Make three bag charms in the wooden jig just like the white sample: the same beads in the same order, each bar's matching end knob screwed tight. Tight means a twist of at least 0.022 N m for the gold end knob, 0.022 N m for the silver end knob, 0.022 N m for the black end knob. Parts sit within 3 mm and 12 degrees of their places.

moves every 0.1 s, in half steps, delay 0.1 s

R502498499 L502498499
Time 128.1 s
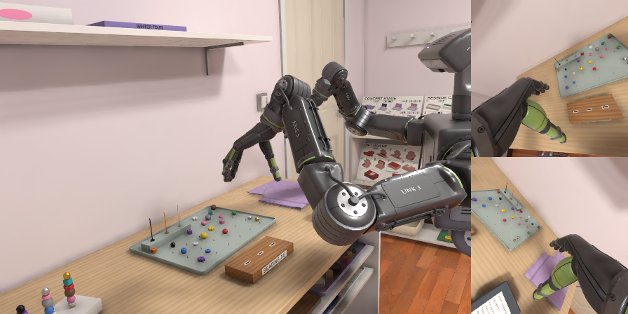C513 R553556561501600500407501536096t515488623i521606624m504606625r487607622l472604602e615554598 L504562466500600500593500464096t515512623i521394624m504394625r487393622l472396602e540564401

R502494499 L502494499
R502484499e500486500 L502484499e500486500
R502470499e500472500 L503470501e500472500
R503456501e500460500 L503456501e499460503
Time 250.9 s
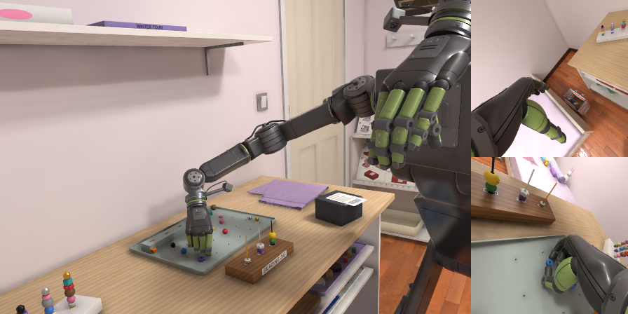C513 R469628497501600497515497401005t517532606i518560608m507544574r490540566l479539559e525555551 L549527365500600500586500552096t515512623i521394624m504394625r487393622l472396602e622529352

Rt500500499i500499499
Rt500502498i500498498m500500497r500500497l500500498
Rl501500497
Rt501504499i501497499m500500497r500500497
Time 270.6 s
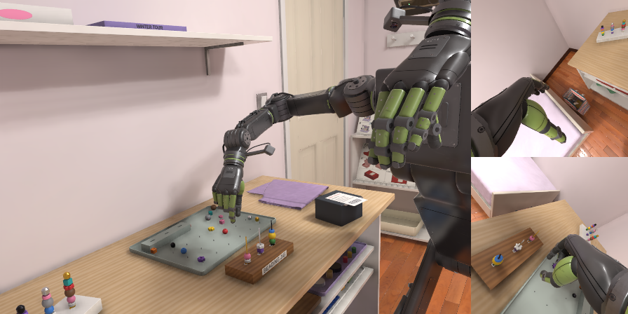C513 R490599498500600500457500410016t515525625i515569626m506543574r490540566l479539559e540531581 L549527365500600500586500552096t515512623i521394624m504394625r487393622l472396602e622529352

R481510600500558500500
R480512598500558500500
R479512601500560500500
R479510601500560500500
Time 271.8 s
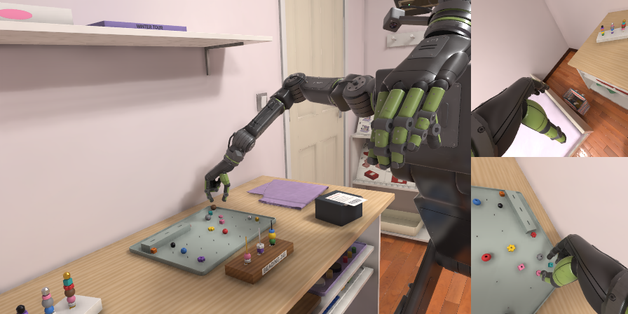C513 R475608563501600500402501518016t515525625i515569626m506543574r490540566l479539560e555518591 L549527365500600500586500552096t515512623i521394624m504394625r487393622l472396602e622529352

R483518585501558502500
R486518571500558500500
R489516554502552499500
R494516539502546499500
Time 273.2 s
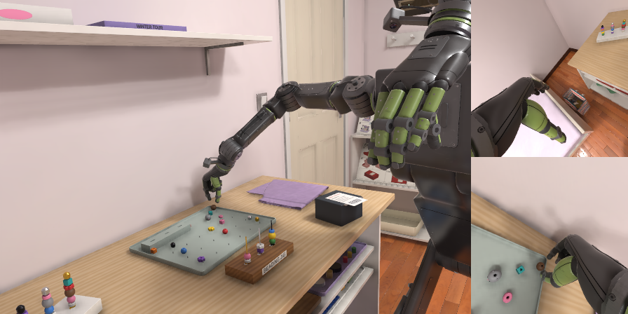C513 R470616583500600500430500572016t515525625i515569626m506543574r490540566l479539560e548525587 L549527365500600500586500552096t515512623i521394624m504394625r487393622l472396602e622529352

R502526499
R503526501
R503522501
R502514499
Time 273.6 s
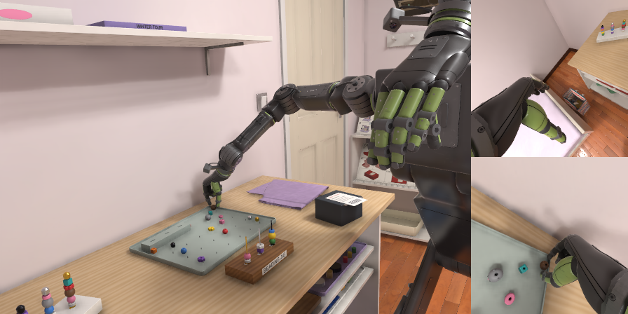C513 R470622583501600500430500572016t515525625i515569626m506543574r490540566l479539560e546527586 L549527365500600500586500552096t515512623i521394624m504394625r487393622l472396602e622529352

R502504499
hold
Ri500499500
Ri500499499
Rt500506499i500492499
Rt500506500i500493500
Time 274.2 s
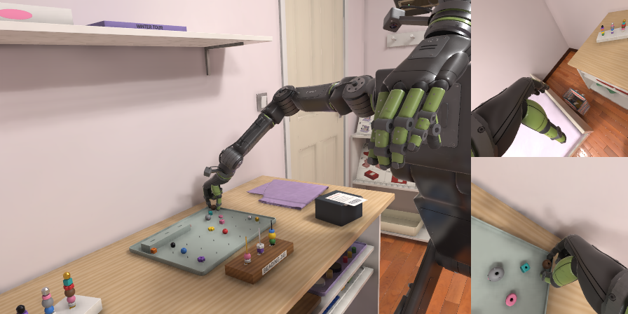C513 R470623583500600500430500572015t515525625i515568625m506543574r490540566l479539560e545528585 L549527365500600500586500552096t515512623i521394624m504394625r487393622l472396602e622529352

Rt500506500i500495500
Rt500499500i500499500
Rt501504498i501495498r500500499l500500499
Rt500507498i501492498m500500497r500500497l500500497
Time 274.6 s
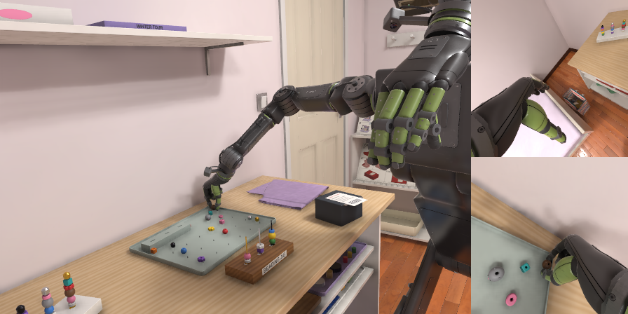C513 R470623583500600500430500572010t515529625i515563626m506544574r490540566l479539559e545528585 L549527365500600500586500552096t515512623i521394624m504394625r487393622l472396602e622529352

Rt501507498i501493498l501500497
Rt501507498m500500497r500500497
Rm500500497r500500497l501501497
Rm500500497
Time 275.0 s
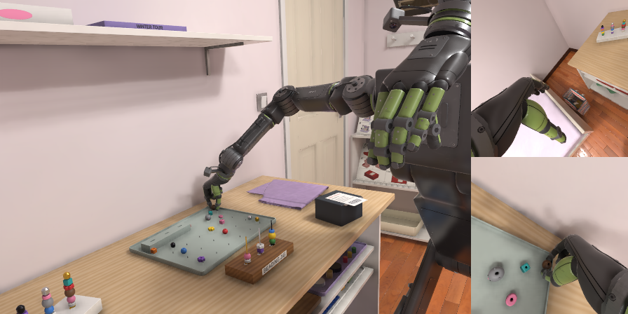C513 R470623583500600500430500572008t515530624i515562625m506544571r490540563l479539556e545528585 L549527365500600500586500552096t515512623i521394624m504394625r487393622l472396602e622529352

Rt500507499m500500497r500500497
R503496501m500500497r500501497l500501498
R503490501
R503482498m500500497
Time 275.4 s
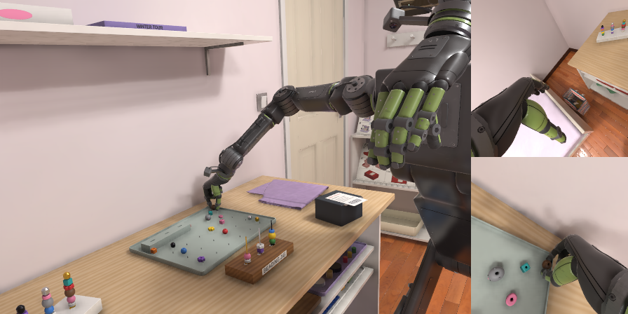C513 R470623583500600500430500572008t515530624i515562625m507544567r490541559l479540553e546528586 L549527365500600500586500552096t515512623i521394624m504394625r487393622l472396602e622529352

R506472487500494500500
R509466473500486500500m500501498r500501499l500501499
R513464449500478500500
R518464427500470500500
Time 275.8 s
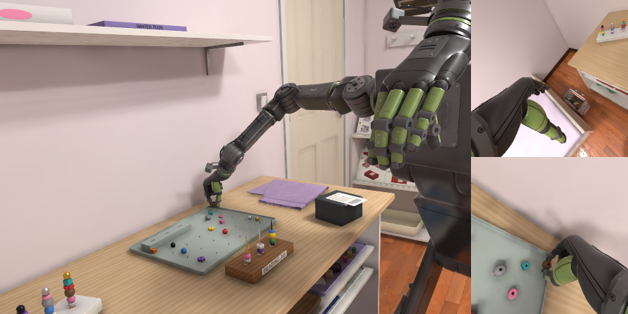C513 R471617579501600500425500567008t515530624i515562625m507544564r490542558l479541552e548524587 L549527365500600500586500552096t515512623i521394624m504394625r487393622l472396602e622529352

R522466405500466500500
R527464393500466500500
R528466385500466500500
R528468385500468500500
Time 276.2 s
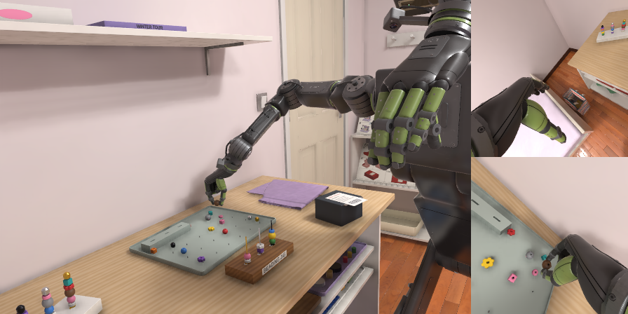C513 R476610558500600501411500546009t515530624i515562625m507545564r490542558l478542552e549522588 L549527365500600500586500552096t515512623i521394624m504394625r487393622l472396602e622529352

R527470383500468500500
R527470383500466500500
R527470383500466500500
R527472383499466498500
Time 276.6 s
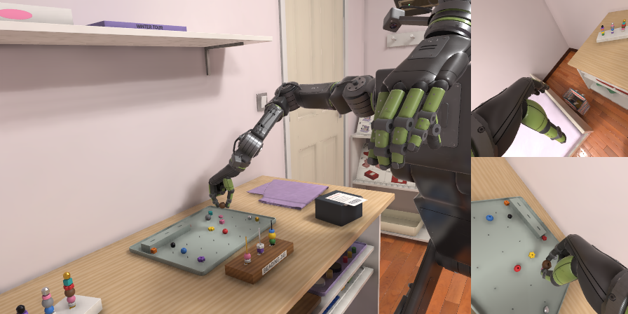C513 R482604533500600501403500523009t515530624i515562625m507545564r490542558l478542552e545526585 L549527365500600500586500552096t515512623i521394624m504394625r487393622l472396602e622529352

R528472385499468498500
R529470382498466501500e459526465
R529470382500466500500e453526456
R527470383500468500500e450528447
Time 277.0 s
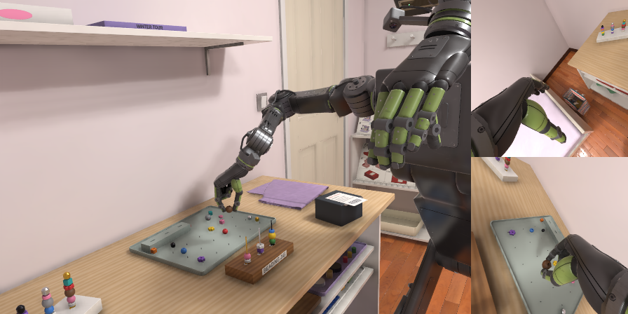C513 R488598508500600501400500498009t515530624i515562625m507545564r490542558l478542552e537532578 L549527365500600500586500552096t515512623i521394624m504394625r487393622l472396602e622529352

R530474384499468498500e449530438
R530476386499466498500e451524439
R527480397500466500500
R521484411498468501500
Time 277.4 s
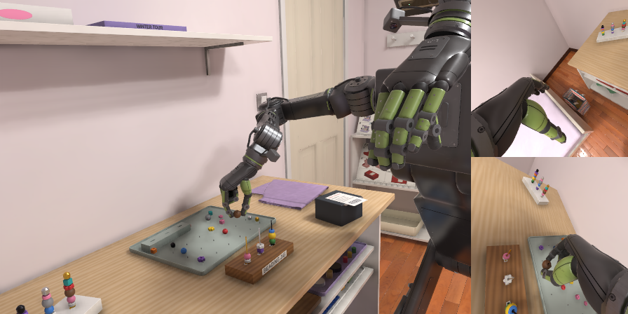C513 R494593483501600501404501474009t515530624i515562625m507545564r490542558l478542552e526538564 L549527364500600500586500552096t515512623i521394624m504394625r487393622l472396602e622529352

R517492430498470501500
R513500449498474501500
R509506470500480500500
R506508484500486500500
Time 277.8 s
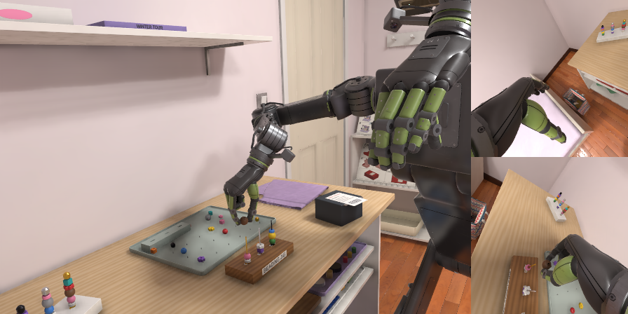C513 R497593469500600501411500454009t515530624i515562625m507545564r490542558l478542552e523540557 L549527364500600500586500552096t515512623i521394624m504394625r487393622l472396602e622529352

R503506493
hold
hold
hold
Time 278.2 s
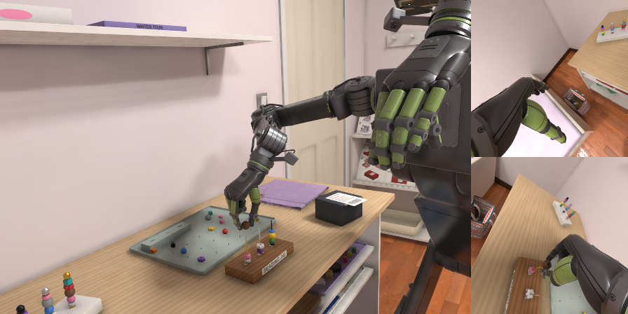C513 R497594468500600501413500450009t515530624i515562625m507545564r490542558l478542552e523541557 L549527364500600500586500552096t515512623i521394624m504394625r487393622l472396602e622529352

R503500501
R503504501
R503508501
R501508502
R502508503
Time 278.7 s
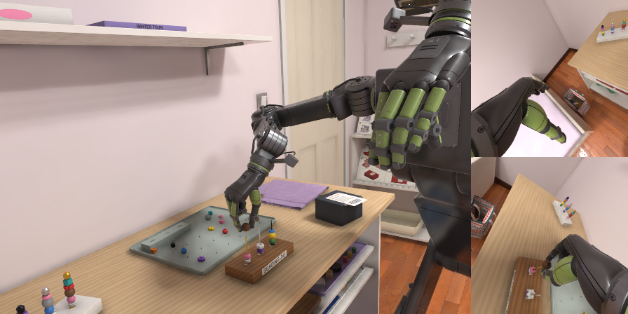C513 R497596468500600501413500450009t515530624i515562625m507545564r490542558l478542552e523542557 L549527364500600500586500552096t515512623i521394624m504394625r487393622l472396602e622529352

R504508502
R503508501
R502508499
R501508502
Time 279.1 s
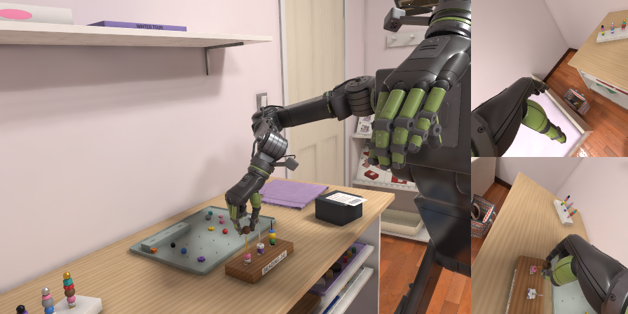C513 R498598468500600501413500450009t515530624i515562625m507545564r490542558l478542552e523543557 L549527364500600500586500552096t515512623i521394624m504394625r487393622l472396602e622529352

R501508502
R501510502
R503510501
R503508501
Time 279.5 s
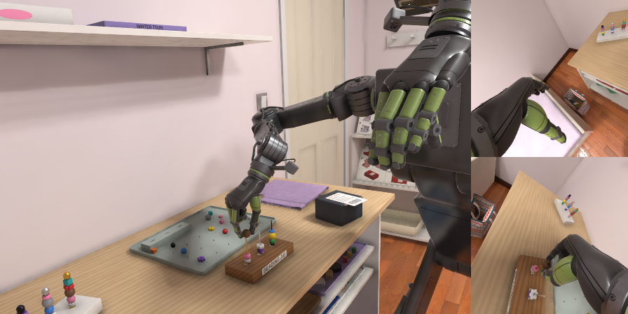C513 R498600468500600501413500450009t515530624i515562625m507545564r490542558l478542552e524543557 L549527364500600500586500552096t515512623i521394624m504394625r487393622l472396602e622529352

R500508500
R500508500
R503508501
R503508501
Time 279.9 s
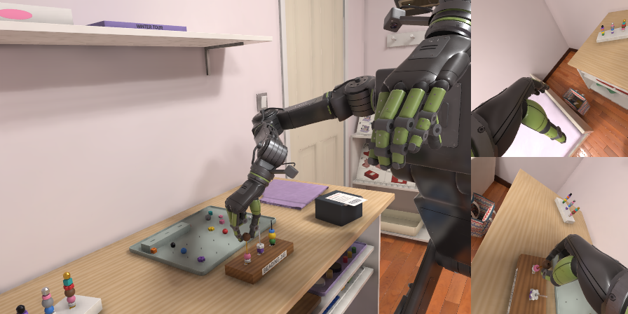C513 R497603468500600501413500450009t515530624i515562625m507545564r490542558l478542552e524544557 L549527364500600500586500552096t515512623i521394624m504394625r487393622l472396602e622529352

R503508501
R503508501
R500508500
R500508500
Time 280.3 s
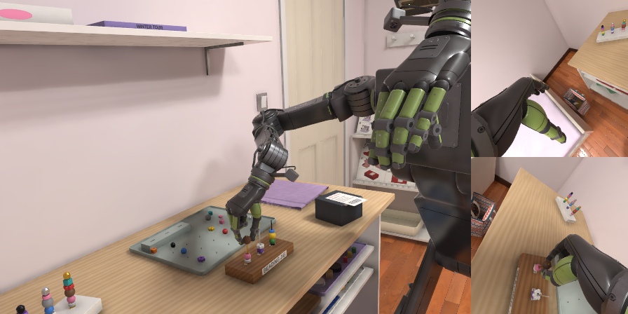C513 R497605468500600501413500450009t515530624i515562625m507545564r490542558l478542552e524545557 L549527364500600500586500552096t515512623i521394624m504394625r487393622l472396602e622529352

R503508501
R503508501
R503508501
R503506501
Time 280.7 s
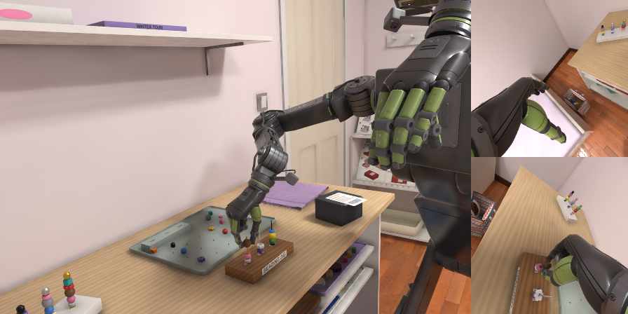C513 R497607468500600501413500450009t515530624i515562625m507545564r490542558l478542552e524546556 L549527364500600500586500552096t515512623i521394624m504394625r487393622l472396602e622529352

hold
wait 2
Rt500504499i500497499
R500496500t501500500i500499500
R500490500t500498500i500502500
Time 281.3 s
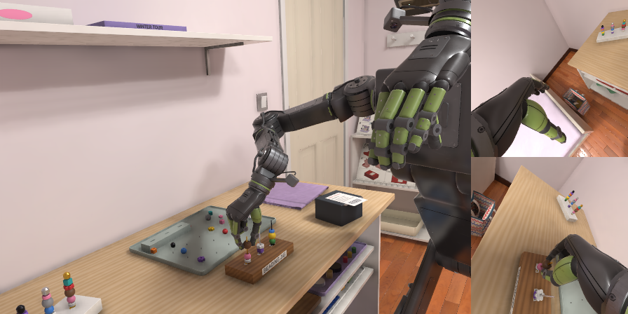C513 R497608468500600501413501450009t515529624i515562625m507545564r490542558l478542552e524546556 L549527364500600500586500552096t515512623i521394624m504394625r487393622l472396602e622529352

R503482501t500496500i500504500
R503470501t500496500i500504500
R499460503t500497500m500500501r500500501l500500501
R483458514499504498500t500499500i500502500m500501503r500500502l500500503e496472509
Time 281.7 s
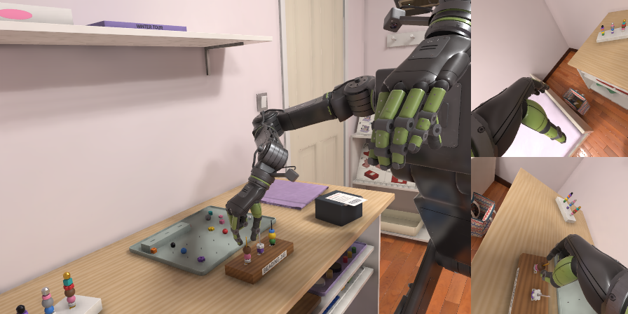C513 R497602468500600501413500450016t515525625i515567625m507545564r490542558l478542552e524544557 L549527364500600500586500552096t515512623i521394624m504394625r487393622l472396602e622529352

R462466529499510498500m500499506r500497504l501498505
R436486545500518500500m500500505r500497504l500498504
R419508559500524500500r500498504l500499502
R410522564500526500500m499500502l500500502
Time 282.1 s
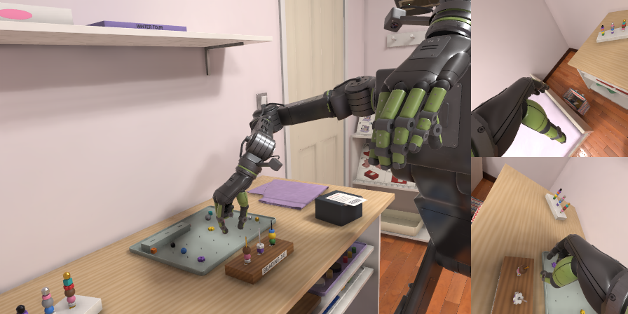C513 R485599477501600500408501461016t515525625i515568625m507545570r490539563l478540557e525540561 L549527364500600500586500552096t515512623i521394624m504394625r487393622l472396602e622529352

R409528565501526502500m499500502r500500502l501499502
R410530564501526502500l501499502
R414532562498526501500m500500502r500501501
R423532554498526501500r500501501l500500501
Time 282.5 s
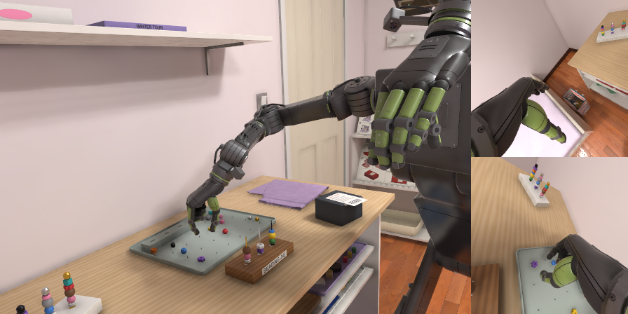C513 R465606490501600500402501480016t515525625i515568625m506544572r490539565l479539559e526542561 L549527364500600500586500552096t515512623i521394624m504394625r487393622l472396602e622529352

R436532545501524502500m500500502e489506479
R454528532501522502500r500501501e492510479
R467522523499520503500m500500501e492514479
R483520514501516502500m500499501
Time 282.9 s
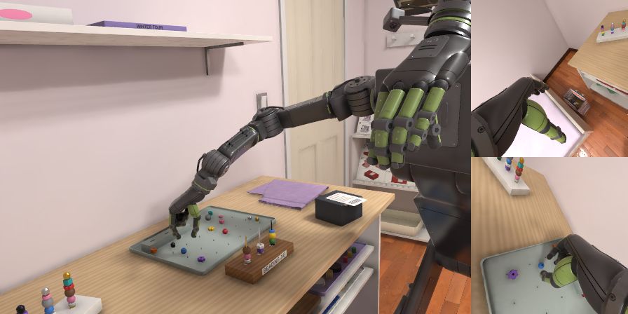C513 R453613498501600500400501496016t515525625i515568625m506544573r490540566l479539560e524544558 L549527364500600500586500552096t515512623i521394624m504394625r487393622l472396602e622529352

R493514507501512502500
R499506503
hold
R502498499
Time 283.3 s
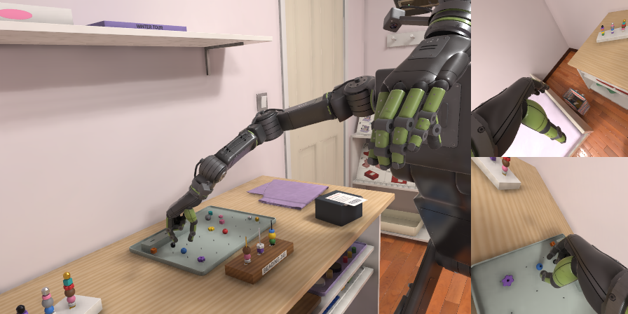C513 R452615499500600500400500502016t515525625i515568625m506543574r490540566l479539560e524545556 L549527365500600500586500552096t515512623i521394624m504394625r487393622l472396602e622529352

hold
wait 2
R502508499
R502520499
R502528499
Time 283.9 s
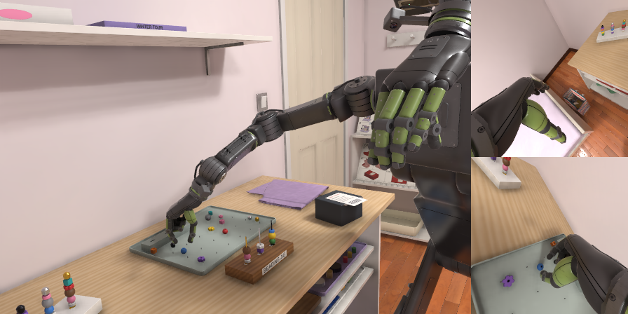C513 R452618499500600500400500502016t515525625i515568625m506543574r490540566l479539560e524546555 L549527364500600500586500552096t515512623i521394624m504394625r487393622l472396602e622529352

R502528499
R503522501
R503514501
hold
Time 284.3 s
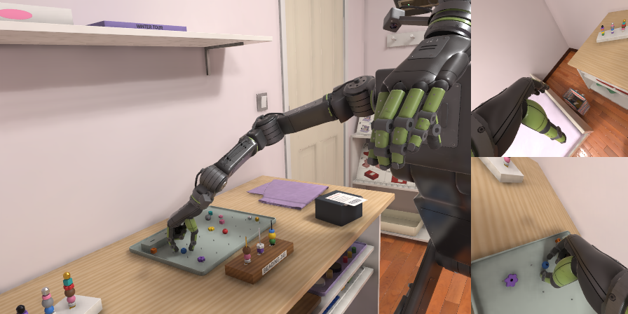C513 R452623499500600500400500502016t515525625i515568625m506543574r490540566l479539560e524549554 L549527364500600500586500552096t515512623i521394624m504394625r487393622l472396602e622529352

R502500499
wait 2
Rt500506500i500495500
hold
Ri500495500
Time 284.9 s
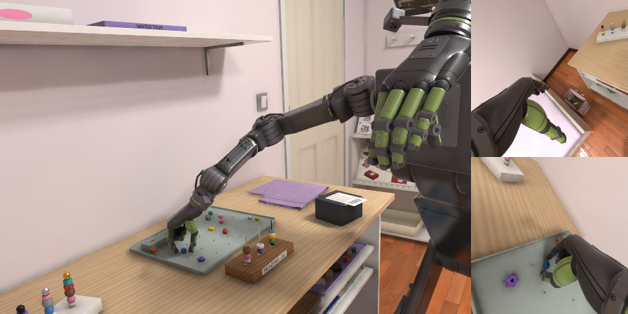C513 R452623499500600500400500502012t515528625i515566625m506543574r490540566l479539560e524549554 L549527364500600500586500552096t515512623i521394624m504394625r487393622l472396602e622529352

Rt500505500i500495500
Rt500505500i500495500
Rt500505500i500495500
Rt500504499i500496499
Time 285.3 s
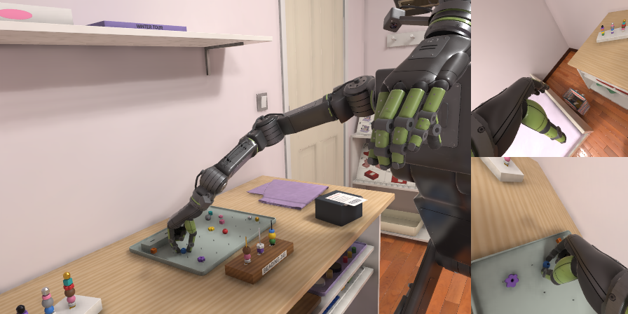C513 R452623499500600500400500502006t515532625i515562626m506543574r490540566l479539560e524549554 L549527364500600500586500552096t515512623i521394624m504394625r487393622l472396602e622529352

R503498501t500507497i501492497m500500497r500500497l500500498
Rl501500497
Rt501510497i502491497m500500497
Ri501492498m500500497r499500497l501501497
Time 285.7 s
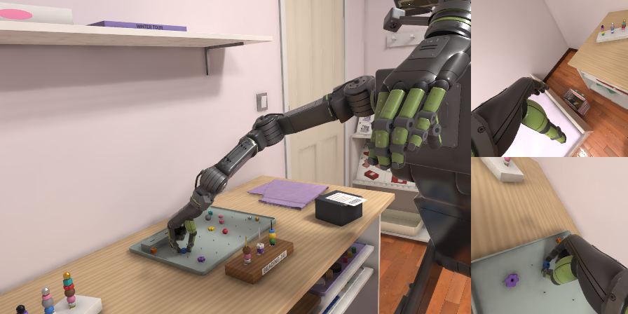C513 R452623499500600500400500502005t515532624i516560625m506543572r491540563l479539557e524549554 L549527364500600500586500552096t515512623i521394624m504394625r487393622l472396602e622529352

Rm500500497
hold
Ri501491498m500500497r500501497l500500498
R503490501
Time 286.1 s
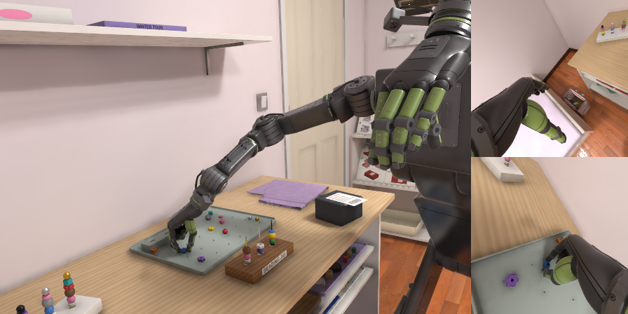C513 R452623499500600500400500502004t515533624i515560626m506544569r490540561l479540555e524549554 L549527364500600500586500552096t515512623i521394624m504394625r487393622l472396602e622529352

R504482500
R510472496500494500500m500500497r500501498l500501499
R521464492500486500500
R541456486500476500500
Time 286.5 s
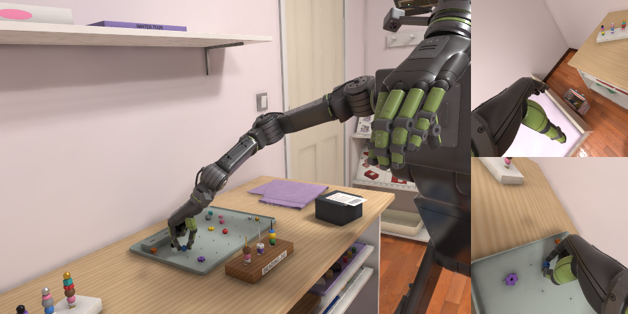C513 R453619498500600500400500499004t515533624i515560626m506544566r490542558l478540553e524547557 L549527364500600500586500552096t515512623i521394624m504394625r487393622l472396602e622529352

R559454481500470500500
R578450474500466500500
R591446468500466500500
R598446464500466500500e515470531
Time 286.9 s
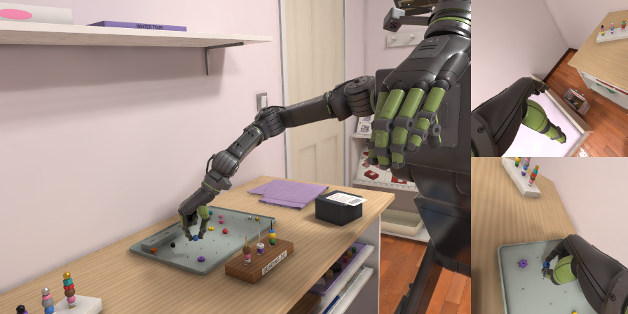C513 R467609493500600500403500476004t515533624i515560626m506544564r490542557l478541553e528541566 L549527365500600500586500552096t515512623i521394624m504394625r487393622l472396602e622529352

R601448462499466498500
R602452463501466497500
R601456464501466497500
R593460467500466500500
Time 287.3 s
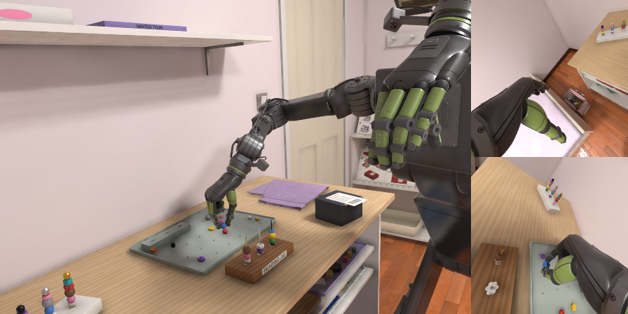C513 R488599486500600501412500453004t515533624i515560626m506544564r490542557l478541553e531536571 L549527364500600500586500552096t515512623i521394624m504394625r487393622l472396602e622529352

R580468473500466500500
R564480478499468498500
R548490482499472498500
R531500490502480499500
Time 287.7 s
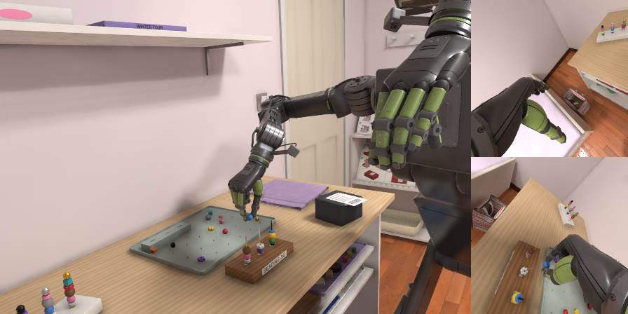C513 R504593480500600500427500432004t515533624i515560626m506544564r490542557l478541553e532535573 L549527364500600500586500552096t515512623i521394624m504394625r487393622l472396602e622529352

R517504494500486500500
R510504496499492498500
R504502500
hold
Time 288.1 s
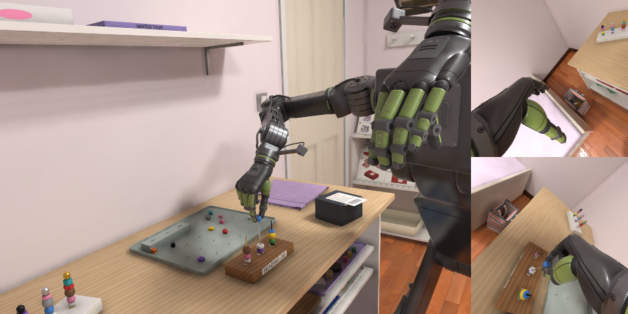C513 R507594479500600500432501427004t515533624i515560626m506544564r490542557l478541553e532535573 L549527364500600500586500552096t515512623i521394624m504394625r487393622l472396602e622529352

hold
R501498502
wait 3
R502500499t502509498i502490497m500501500l500500499
R503504501
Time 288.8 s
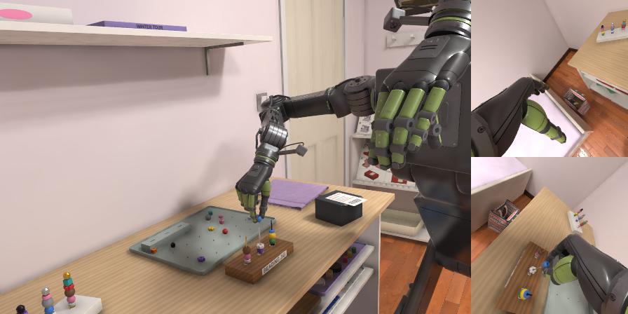C513 R507595479501600500432500427004t515533624i515560626m506544564r490542557l478541553e533535573 L549527364500600500586500552096t515512623i521394624m504394625r487393622l472396602e622529352

R503508501
R503508501
R503508501
R503508501
